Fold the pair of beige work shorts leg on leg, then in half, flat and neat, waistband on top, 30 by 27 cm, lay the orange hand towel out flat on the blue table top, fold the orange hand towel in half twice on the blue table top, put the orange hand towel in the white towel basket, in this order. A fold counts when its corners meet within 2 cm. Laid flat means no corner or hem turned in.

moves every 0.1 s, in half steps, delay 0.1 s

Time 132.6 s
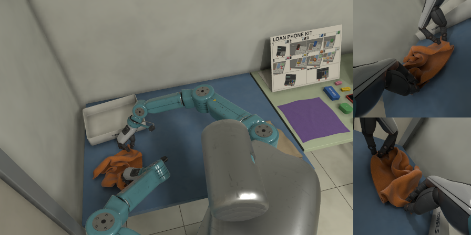C548 R429739419497600498417497445002t515535626i521551626m504552626e518678435 L439739375483598505595518474000t514462625i520449626m504449625e440672304

Rt506543477i498474485m501487492 Lt506460478i498528485m501515492
Ri498475486
hold
hold
R500496500499500502500 L501500498
R500486500499502502500 L501490498
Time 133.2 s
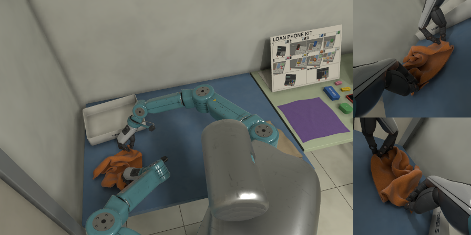C548 R429739419497600498417497445000t515537625i521551626m505552625e519678435 L440739375483598505595518474000t514461625i521450625m504452625e440672304

R499474502497504501500 L503478499e500480500
R501466503497504503500 L503468499
R501462503498504504500 L503464499
R503462503498504504500 L502462496500498500500
R502458505497504505500e515476511 L503460497499496502500
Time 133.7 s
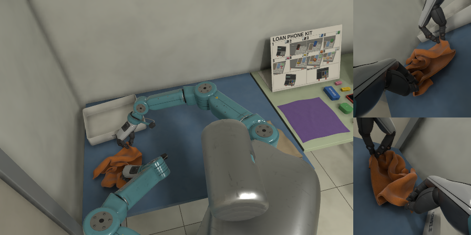C548 R429733420495600497415494447000t515537625i521551626m505552625e521675437 L440733374483598505595518474000t514461624i521450625m504453624e440668303

R503458508495506506500 L505458498499496502500
R504458511495508506500 L508460497499496502500
R504462511495508506500 L506460496501494503500
R504464511497506507500 L508464497501494503500
R504468511497504505500 L508466497501496503500e504476502
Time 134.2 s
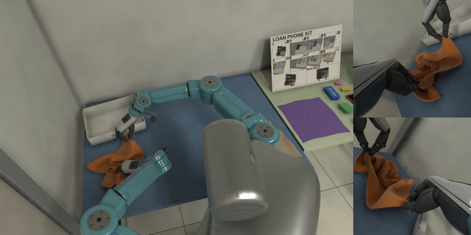C548 R430721422488599494413487453000t515537625i521551626m505552625e527669440 L442721373481598504596519478000t514461624i521450626m504453624e440662304

R504472511497504505500 L506472496499496502500
R503478508498504504500 L505478498499496502500
R502488505 L503488499
hold
hold
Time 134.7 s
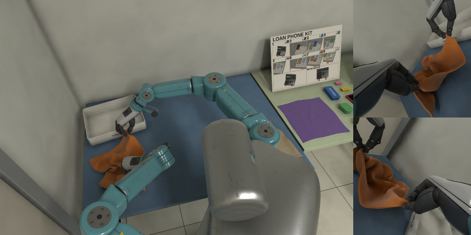C548 R430715424485599493412483456000t515537625i521551626m505552625e529668441 L443715373479598504596521481000t514461624i521450626m504453624e441658304

hold
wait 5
R499488502498502504500 L501488498
R499476502497502505500 L502476496501500503500
R501466503497502507500 L501466494502500505500
R501464503497502507500 L499464493502500505500
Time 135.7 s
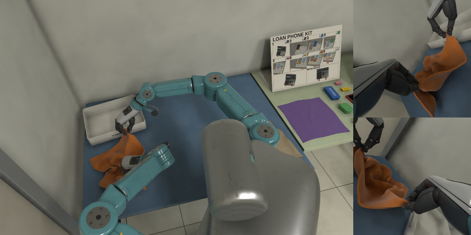C548 R430712424482598492412480457000t515537625i521551626m505552625e530667442 L443712372478598504596522481000t514461624i521450626m504453624e441656303

R499460506496504509500e513482506 L498460495502500505500
R497454505496504509500 L499456493501500507500
R498450504496504509500 L500450491501500507500e507464494
R497448503495504511500 L498448490501500507500e512448492
R498446504495506511500 L497444492501500507500e512444488
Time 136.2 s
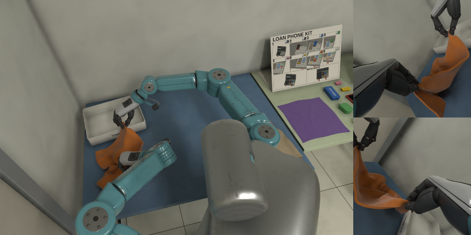C548 R429700425474596489413472461000t515537625i521552626m505553626e534663443 L442701370473596506594528481000t514461624i521450626m504453624e442648301

R497444503493506510500 L495444491501500507500e514448484
R495442502495504511500 L495442491500500509500e518440484
R494440504494504513500 L494440489500500509500e522442486
R497440503494506513500 L496438489502500510500e515454481
R495440502494506513500 L493438490502500510500e510468483
